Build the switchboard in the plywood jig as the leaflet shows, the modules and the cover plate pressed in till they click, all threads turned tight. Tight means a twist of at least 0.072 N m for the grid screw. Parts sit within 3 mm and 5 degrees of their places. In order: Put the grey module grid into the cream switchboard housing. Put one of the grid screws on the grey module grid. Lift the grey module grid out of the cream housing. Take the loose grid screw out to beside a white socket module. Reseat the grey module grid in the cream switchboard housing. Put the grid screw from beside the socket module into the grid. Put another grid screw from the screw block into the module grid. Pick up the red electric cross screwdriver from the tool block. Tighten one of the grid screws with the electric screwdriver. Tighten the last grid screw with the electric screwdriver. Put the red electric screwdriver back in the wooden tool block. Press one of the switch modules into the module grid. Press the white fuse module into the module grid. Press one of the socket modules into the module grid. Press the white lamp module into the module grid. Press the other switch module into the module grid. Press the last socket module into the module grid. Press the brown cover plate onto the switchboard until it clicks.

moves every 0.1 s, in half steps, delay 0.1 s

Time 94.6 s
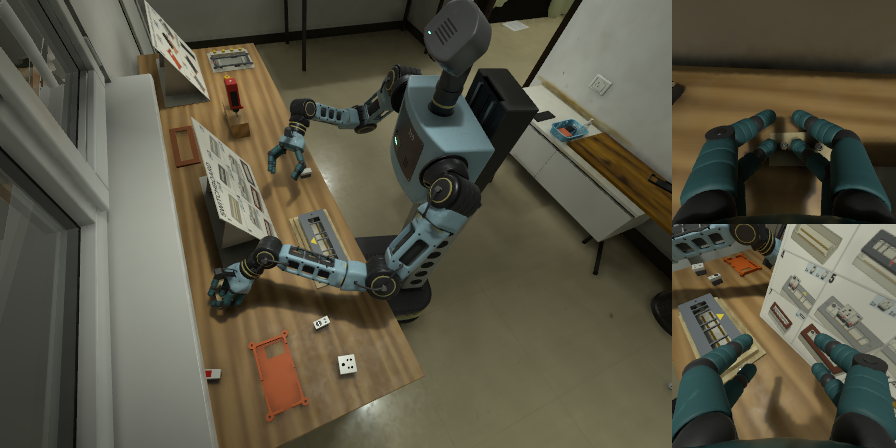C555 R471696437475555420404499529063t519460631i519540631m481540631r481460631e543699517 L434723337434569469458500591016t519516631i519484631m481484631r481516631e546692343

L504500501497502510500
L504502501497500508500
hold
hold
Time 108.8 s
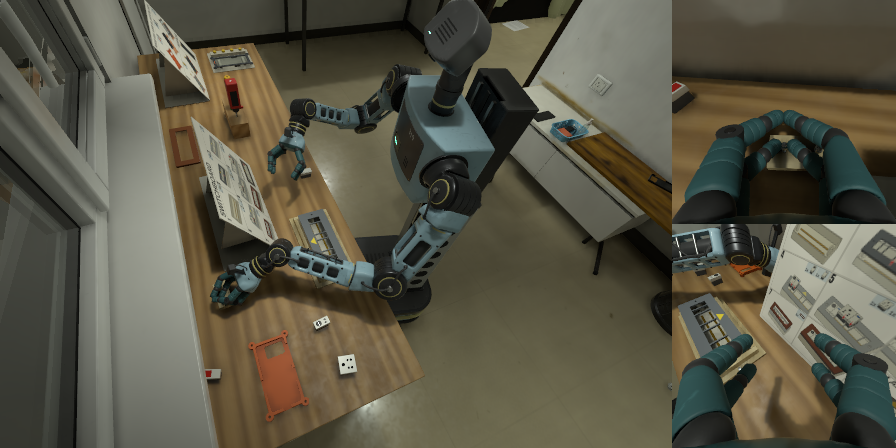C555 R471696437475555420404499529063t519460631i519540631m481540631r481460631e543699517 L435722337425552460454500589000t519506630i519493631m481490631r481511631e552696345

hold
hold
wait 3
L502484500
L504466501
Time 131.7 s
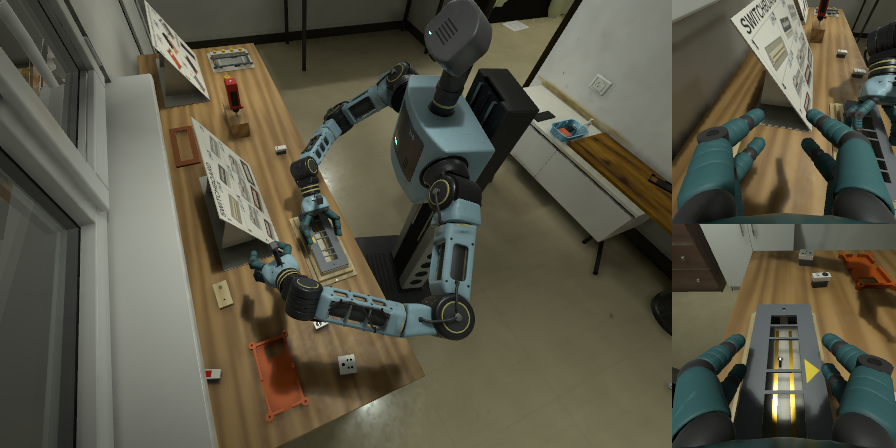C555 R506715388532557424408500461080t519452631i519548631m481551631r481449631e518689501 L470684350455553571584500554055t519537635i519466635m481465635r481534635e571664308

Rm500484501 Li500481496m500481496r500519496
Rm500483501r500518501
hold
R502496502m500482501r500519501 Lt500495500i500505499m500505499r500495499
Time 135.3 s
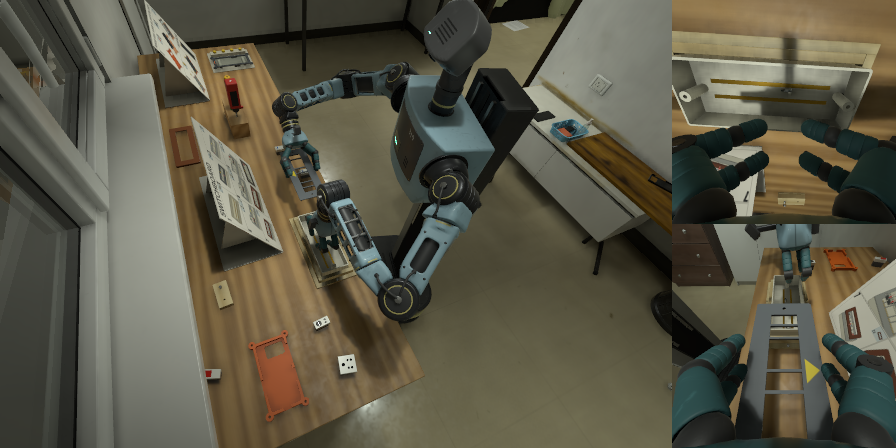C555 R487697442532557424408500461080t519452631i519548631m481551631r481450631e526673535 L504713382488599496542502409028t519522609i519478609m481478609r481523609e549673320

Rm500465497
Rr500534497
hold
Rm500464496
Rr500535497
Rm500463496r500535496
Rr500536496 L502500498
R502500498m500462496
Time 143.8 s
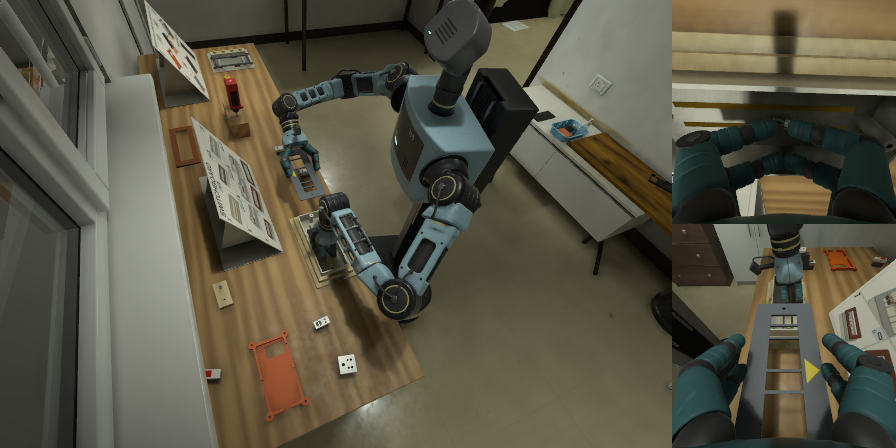C555 R487697442532557424408500461080t519452631i519548631m481550631r481450631e526673535 L504729383486599493541500409007t519510609i519487609m481493608r481507608e552678322

L503426492
L507416479500496500500
L516436442500488500500
L525466403500480500500t500499499i500504497
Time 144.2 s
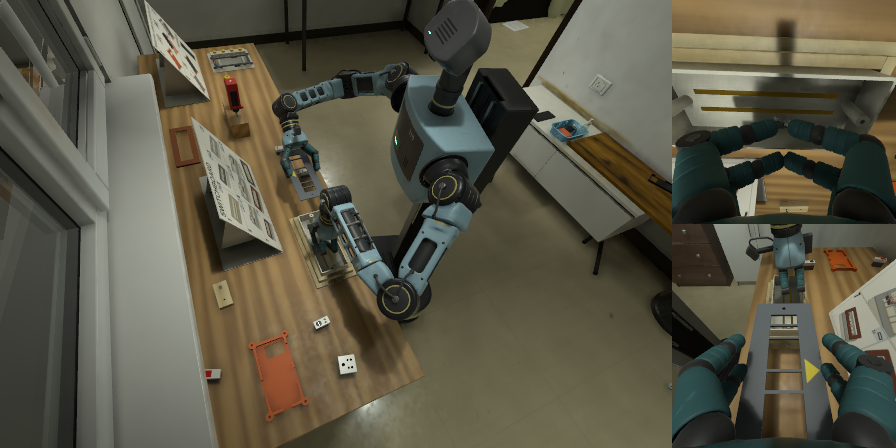C555 R487697442532557424408500461080t519452631i519548631m481550631r481450631e526673535 L504719382486599494541500409007t519510609i519487609m481493608r481507608e551675320

L531490373500474500500t500498499i500505497m500502499r500498499
L537500362498472500500i500503499m500503498r500497498
L538502358498470500500t500498499i500502500
L538502358498470498500t500496501i500502503m500502501r500497501
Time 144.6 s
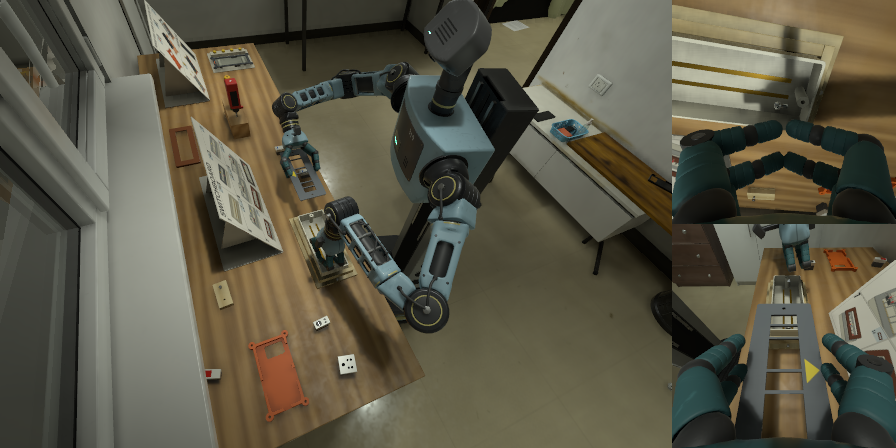C555 R487697442532557424408500461080t519452631i519548631m481550631r481450631e526673535 L509715364486599492553501415002t519509608i519491606m481494608r481507608e564664309

L536502358498470500500t500496501i500503503m500502501
L535502359500470500500i500503502
L536500358500470500500t500499500i500501500m500502499r500498499
L535500363500472500500t500498498i500503498m500505497r500496497
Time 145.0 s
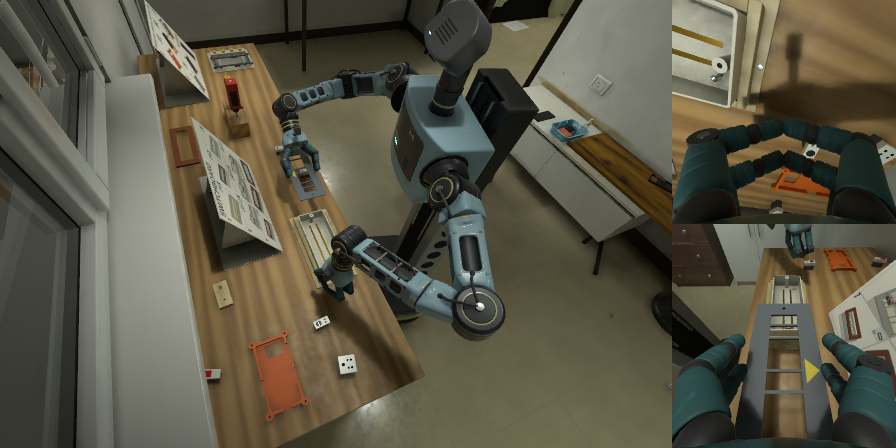C555 R487697442532557424408500461080t519452631i519548631m481550631r481450631e526673535 L514716341488599490566500425000t519506610i519493610m481493610r481506610e581645303

L525500405498480500500
L515498450
L506498483r500496497
Li500502498m500503497
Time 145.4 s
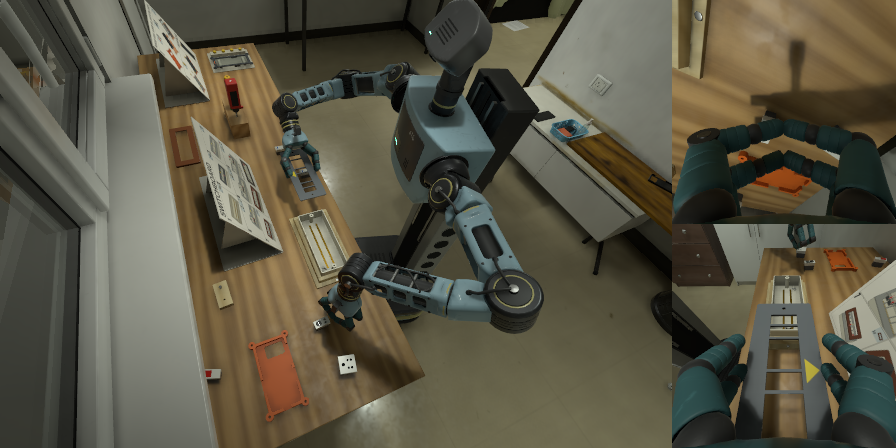C555 R487697442532557424408500461080t519452631i519548631m481550631r481450631e526673535 L518716324490599489575500434000t519506609i519493609m481494610r481506610e589632304

Lr500497497
hold
Lt500499499
Lm500503498
Lm500502498
Lr500498498
Li500501499
Lt500499499
hold
Lm500502498
Lr500498498
hold
L502498502
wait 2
Li500501499m500499500r500501500
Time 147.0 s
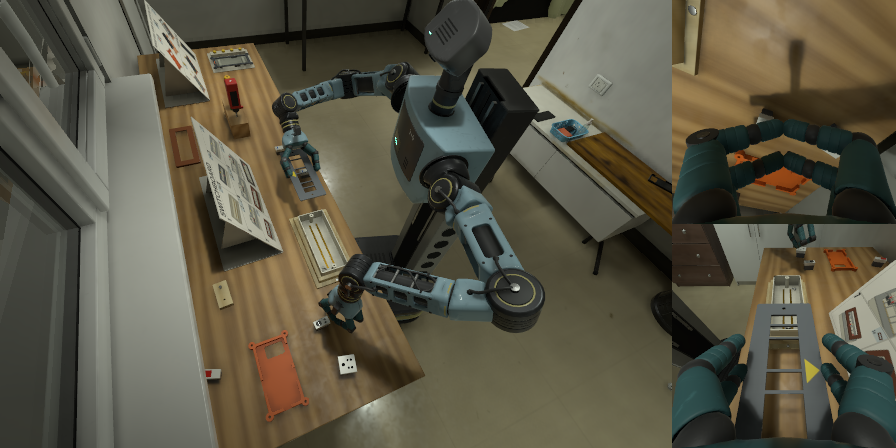C555 R487697442532557424408500461080t519452631i519548631m481550631r481450631e526673535 L519716323490599488575500434000t519506609i519493609m481493609r481506609e590631304

Lt500498504i500501504m500501503r500499503
Lt500484509i500498517m500499516r500501516
Lt500472511i500499527m500495527r500504526
Lt500464504i500494526m500493526r500505526
Lt500469496i500501515m500497517
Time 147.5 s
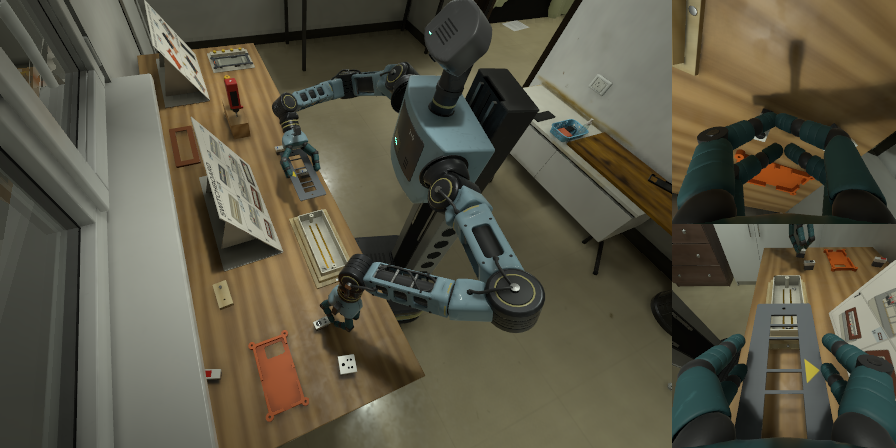C555 R487697442532557424408500461080t519452631i519548631m481550631r481450631e526673535 L519716323490599488575500434000t519494625i519484631m481490628r481509628e590631304

Lt500477490
Lt500487492i500509501m500500502r500499501
Lt498492493i500508499m500502499r500498499
Lt494501498i500520491m500502493r500495492
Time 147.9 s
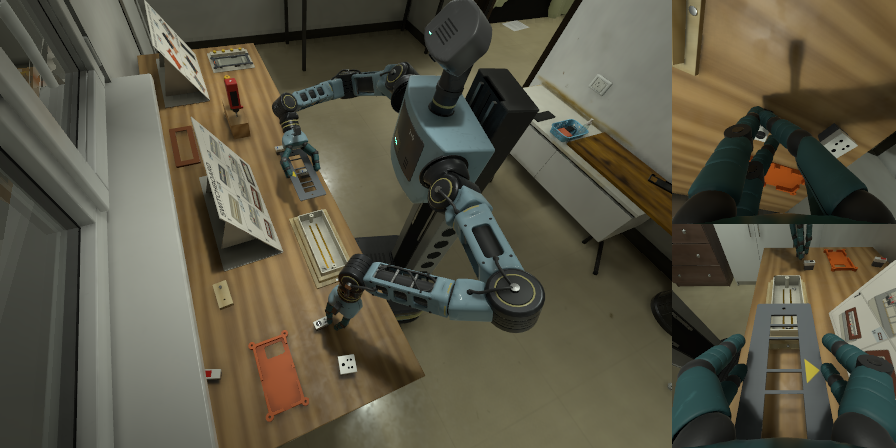C555 R487697442532557424408500461080t519452631i519548631m481550631r481450631e526673535 L519716323490599488575500434000t519481628i519470641m481487640r481512639e590631304

Lt487513502i500517479m500501480r500499480
Lt486518503i500512471m500501470r500503473
Lt489512501i500507472m500497474r500505473
Lt495510501i500501480
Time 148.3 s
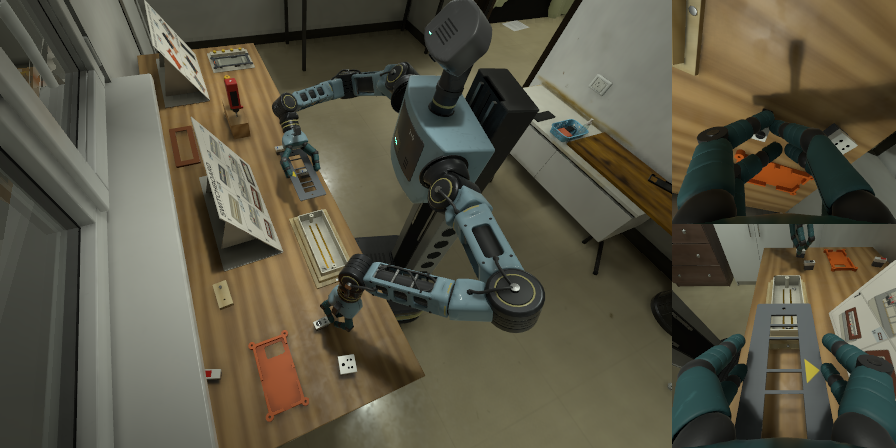C555 R487697442532557424408500461080t519452631i519548631m481550631r481450631e526673535 L519716323490599488575500434000t506495630i519484623m481491620r481509620e590631304

Lt497506501i500498492r500503493
Lt498504501i500499497m500497497r500502497
Lt499499500i500501497m500499497r500501498
Lt501504502i500499503m500496504r500504504
Lt503524506i500485516m500483517r500517518
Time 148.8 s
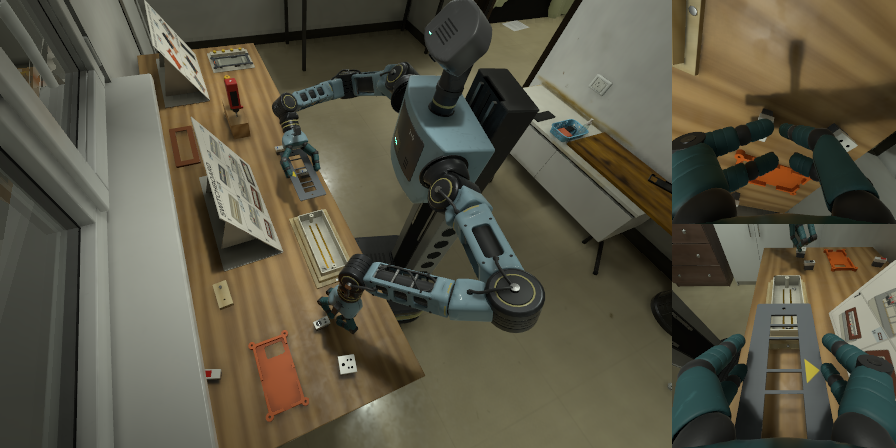C555 R487697442532557424408500461080t519452631i519548631m481550631r481450631e526673535 L519716323490599488575500434002t502502632i519484609m481487608r481513607e590631304

Lt511546505i500464524m500462525r500537525
Lt512554499i500458519m500456520r500543520
Lt511540495i500462508m500461509r500539509
Lt506522495i500478501m500477501
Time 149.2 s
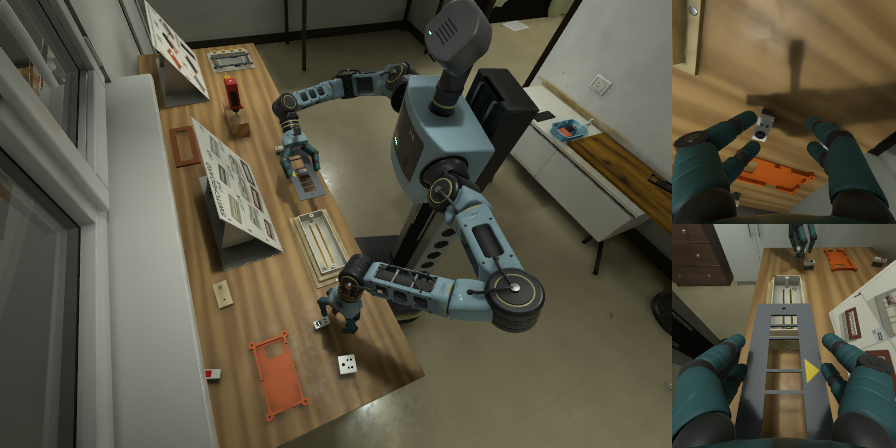C555 R487697442532557424408500461080t519452631i519548631m481550631r481450631e526673535 L519716323490599488575500434068t511541638i519457631m481458630r481542630e590631304

Lt505512496m500489499
Li500496499
L502498502r500502500
L494496511502492500500
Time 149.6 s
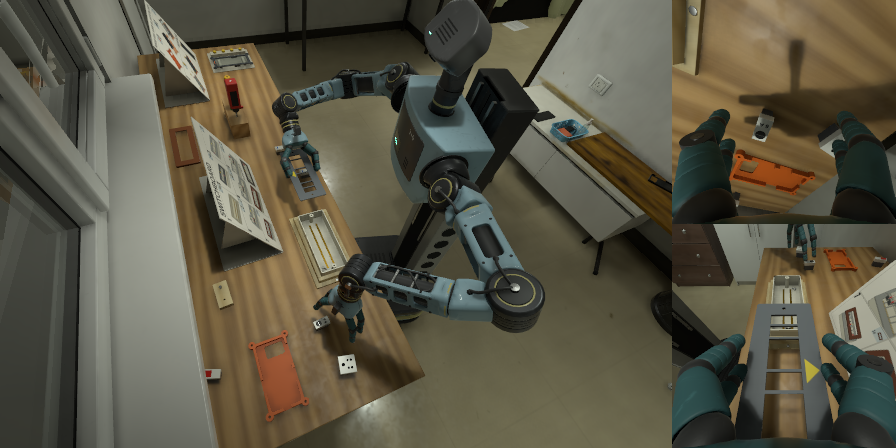C555 R487697442532557424408500461080t519452631i519548631m481550631r481450631e526673535 L519716323490599488575500434112t518565632i519435631m481435631r481565631e590631304

L487494522504482503500
L477490537508470503500
L467488548510462503500
L462486555512456504500
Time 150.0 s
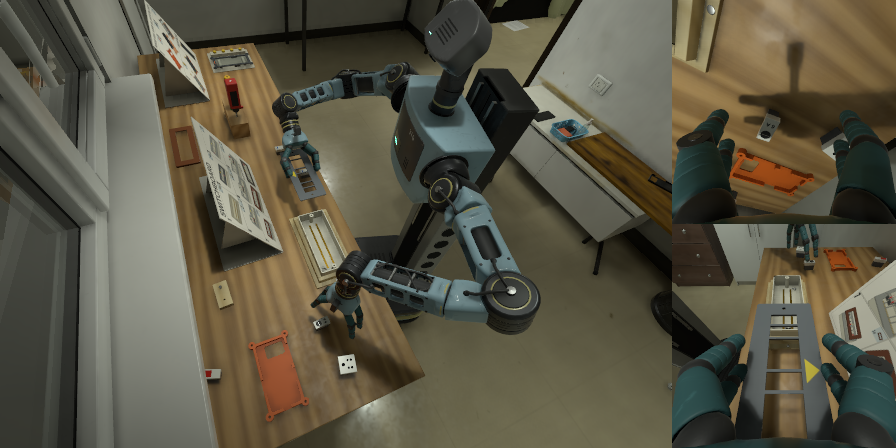C555 R487697442532557424408500461080t519452631i519548631m481550631r481450631e526673535 L517715326490599489581501441112t519566631i519434631m481434631r481566631e588634304

L460486559514454504500
L461486561513452506500
L459486561513452506500
L459486561511450506500
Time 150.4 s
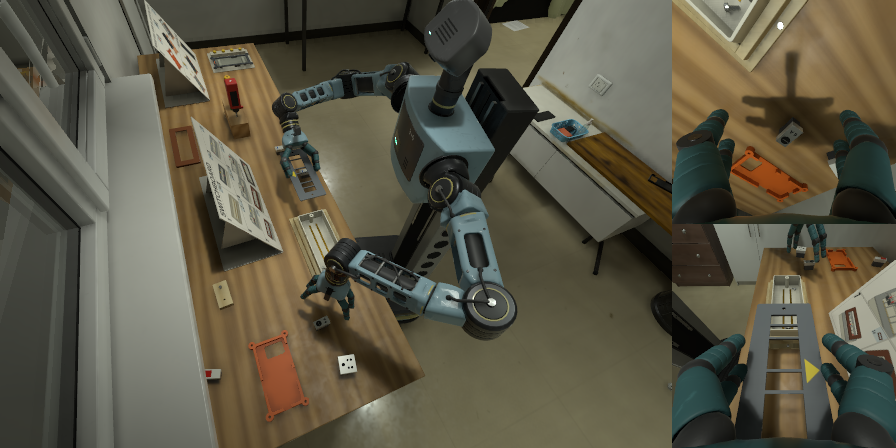C555 R487697442532557424408500461080t519452631i519548631m481550631r481450631e526673535 L510713335491599493593506464112t519566631i519434631m481434631r481566631e581644303

L459486561512450504500
L459484561514452504500
L461486561514452504500
L461486561513452506500
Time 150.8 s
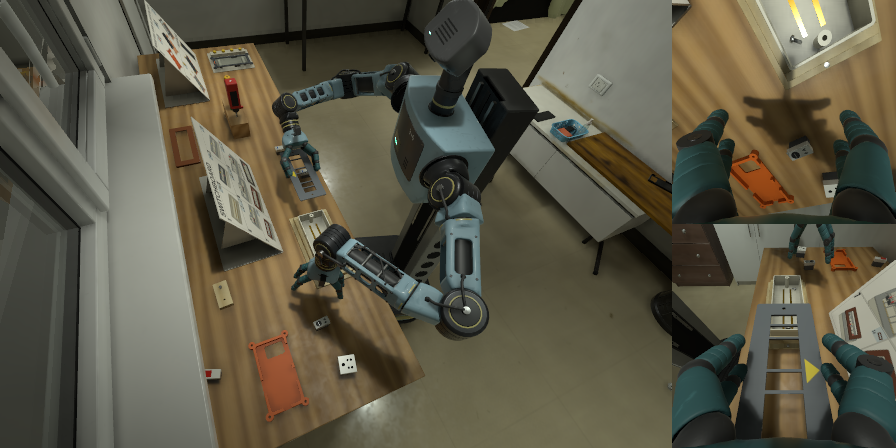C555 R487697442532557424408500461080t519452631i519548631m481550631r481450631e526673535 L503711345490599498599510492112t519566631i519434631m481434631r481566631e573654305

L461486561511452506500
L461486561511452506500
L462488559511452506500
L469504548510462503500
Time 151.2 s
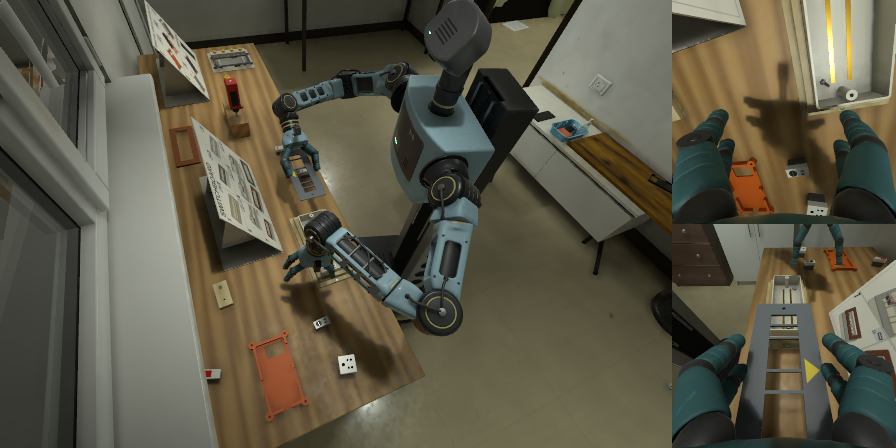C555 R487697442532557424408500461080t519452631i519548631m481550631r481450631e526673535 L496709355488599501597512520112t519566631i519434631m481434631r481566631e564662309

L482524532508474503500
L492528517
L499520508
hold
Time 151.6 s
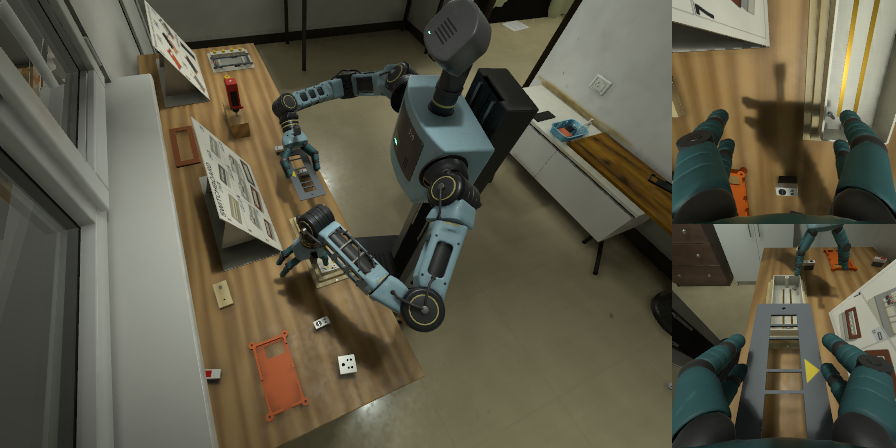C555 R487697442532557424408500461080t519452631i519548631m481550631r481450631e526673535 L492711362486599504592512538112t519566631i519434631m481434631r481566631e559668312

hold
hold
hold
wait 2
L500520500
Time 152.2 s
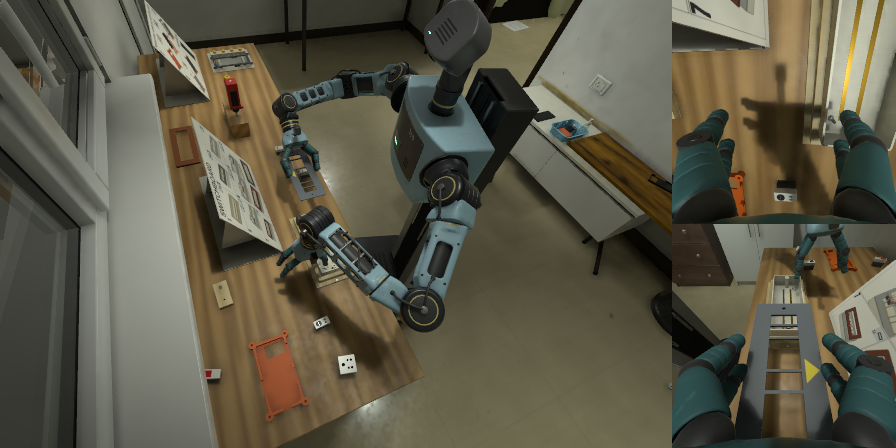C555 R487697442532557424408500461080t519452631i519548631m481550631r481450631e526673535 L492712362485599504592512538112t519566631i519434631m481434631r481566631e559668313

L500542500
L500558500
L502560500498500500500
L500546502
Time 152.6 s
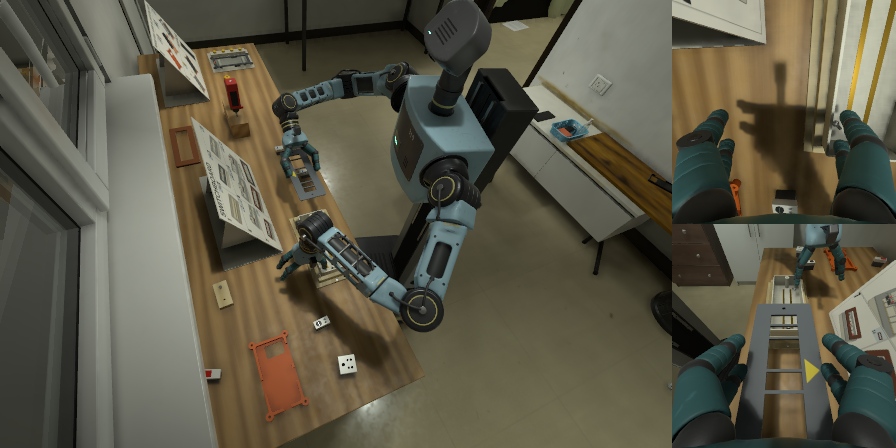C555 R487697442532557424408500461080t519452631i519548631m481550631r481450631e526673535 L492719362486599504592512538112t519566631i519434631m481434631r481566631e560670313

L499532504
L499516508
L500506512
L500502514
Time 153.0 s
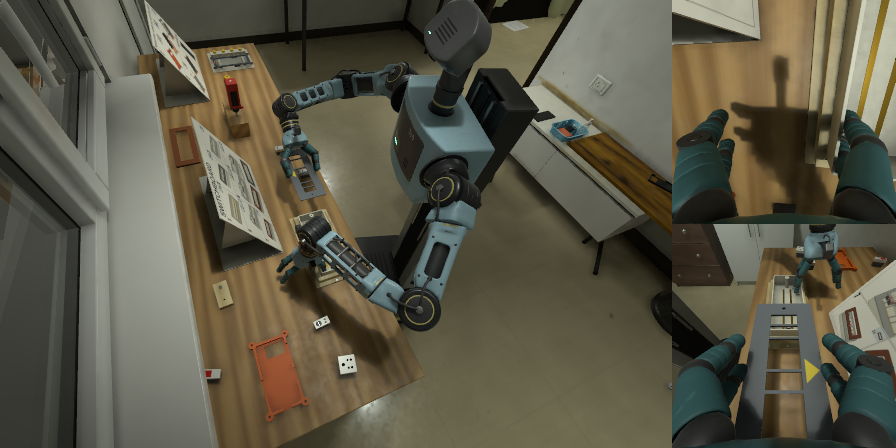C555 R487697442532557424408500461080t519452631i519548631m481550631r481450631e526673535 L491724363486599503592512538112t519566631i519434631m481434631r481567631e560672314

L502500514
L502500514r500499500
L504498515
hold
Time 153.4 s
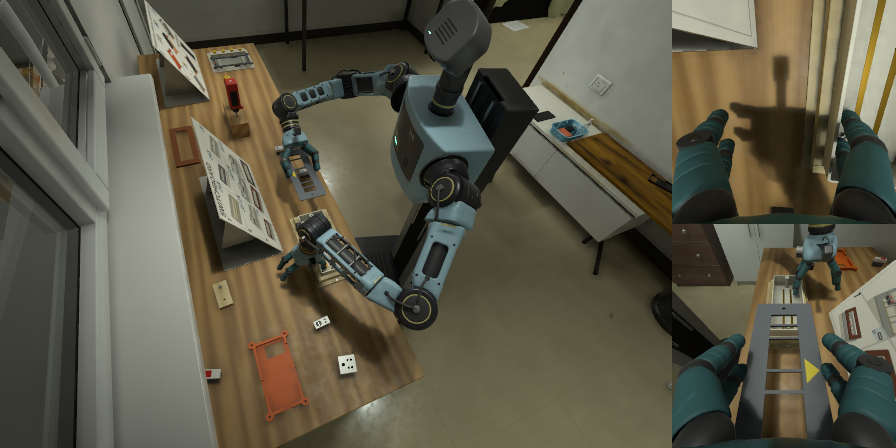C555 R487697442532557424408500461080t519452631i519548631m481550631r481450631e526673535 L491725365486599503592512538112t519566631i519434631m481434631r481567631e559673315

Lr500499500
hold
hold
Lr500501500
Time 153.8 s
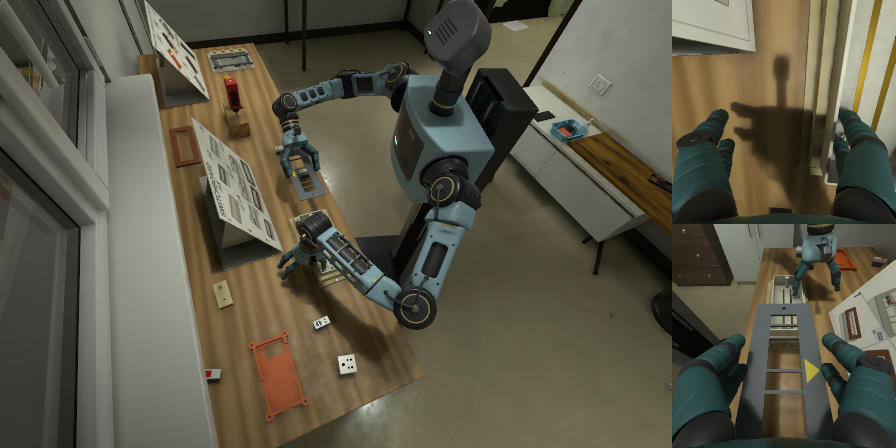C555 R487697442532557424408500461080t519452631i519548631m481550631r481450631e526673535 L492724366486599503592512538112t519566631i519434631m481434631r481565631e559673316

L502500500
L501500504
L499500510
L498500516
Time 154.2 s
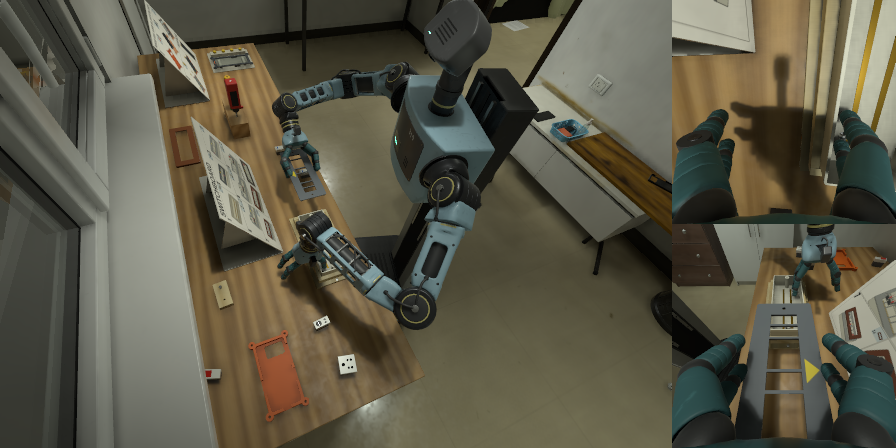C555 R487697442532557424408500461080t519452631i519548631m481550631r481450631e526673535 L492725366486599503592512538112t519566631i519434631m481434631r481567631e559673316

L496500518502498502500r500499500
L496500518
L496500516
L496500518500500500500e485502508
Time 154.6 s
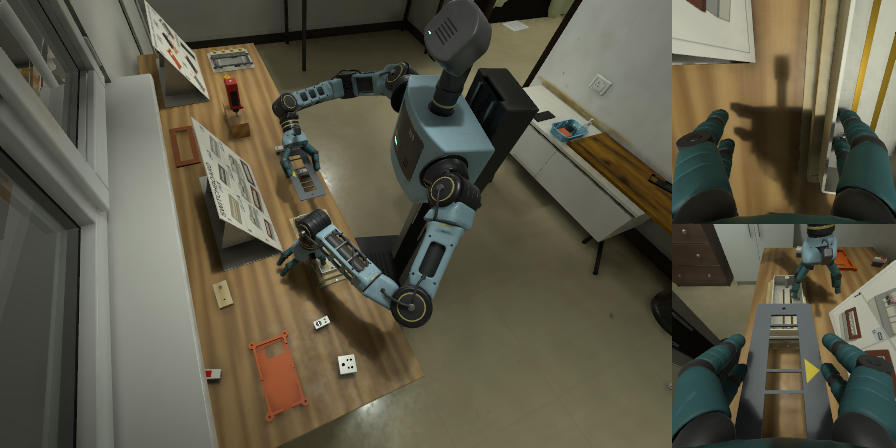C555 R487697442532557424408500461080t519452631i519548631m481550631r481450631e526673535 L491725369485599504591512539112t519566631i519434631m481434631r481567631e557675317

L496500518
hold
Lr500498501
hold
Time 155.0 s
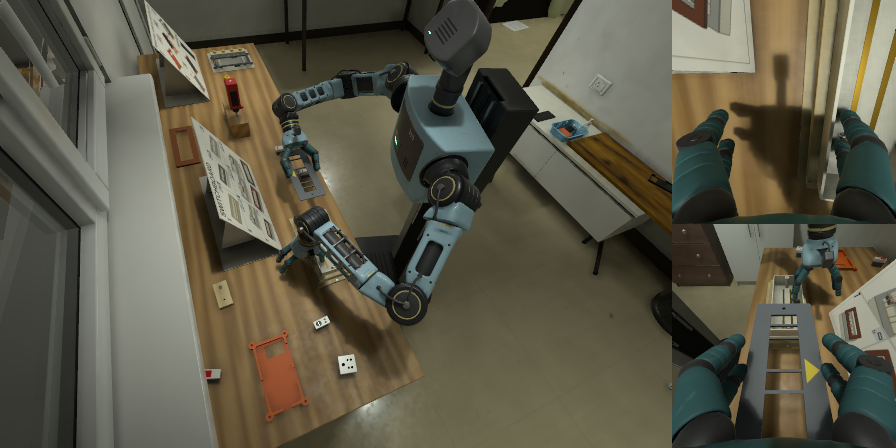C555 R487697442532557424408500461080t519452631i519548631m481550631r481450631e526673535 L490725371486599503592512539112t519566631i519434631m481434631r481567631e555675319

L502500502
hold
hold
hold
